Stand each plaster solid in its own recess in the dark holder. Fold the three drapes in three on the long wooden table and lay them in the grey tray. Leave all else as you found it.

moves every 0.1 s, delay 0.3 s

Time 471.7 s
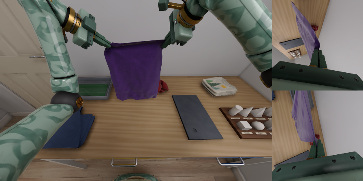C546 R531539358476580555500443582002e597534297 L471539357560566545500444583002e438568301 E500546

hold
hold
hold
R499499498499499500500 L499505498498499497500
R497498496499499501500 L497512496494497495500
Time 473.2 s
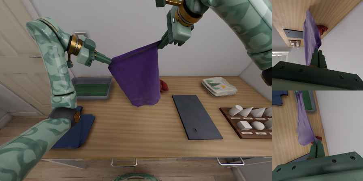C546 R525537351470580552500446584002e597532297 L469558351572561532474480595002e433585291 E500546

R494495490499499502500 L507522491484494491500e503515487
R494495491499499502500 L508522491484494492500e505514487
R494495491498499503500 L509521491484495492500e506513487
R494495491 L510521492483495492500
R494494491499498502500 L512520492483495493500
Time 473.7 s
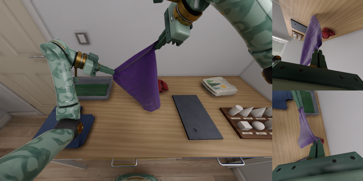C546 R521536347467580550500447585002e596531298 L473570347580555524463513592002e435594284 E500546

R494494490499498502500 L513519491483495493500
R494494490499499503500 L514518491483495494500
R494494491499499503500 L515517491482495494500
R494493491 L516516491482495494500e511508489
R493493490499499502500 L516515491482496494500e512507489
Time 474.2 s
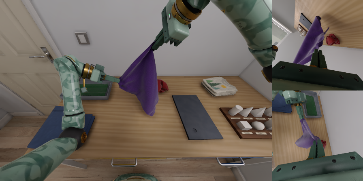C546 R517535342463580547500450587002e595530298 L479579343586548516460545580002e439600278 E500546

R493493490499498503500 L517514492482496494500
R494492490 L517513492482496495500
R495492492500499503500 L516511492484497496500
R496492493e498500501 L513509493486497497500
R497492494500499502500 L510508495489498499500
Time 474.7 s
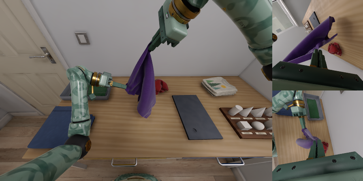C546 R513534338459580544499452588002e594529298 L489586338592540508464572559002e444603273 E500546

R498493495500499502500 L508508497492499500500
hold
R500493498500500502500 L501505499498499502500
hold
hold
